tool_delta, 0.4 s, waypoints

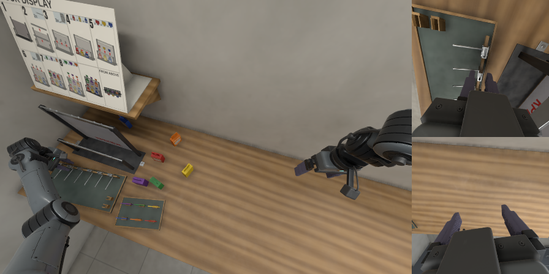R 364 519 143, 0 100 0, 100 0 -7, 94. L -696 760 243, 0 100 0, 21 0 98, 26. Head 4 62. Camera 826, 0 88 47, 100 0 0

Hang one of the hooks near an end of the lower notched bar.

R500500500500500500500 L500500517500500500500
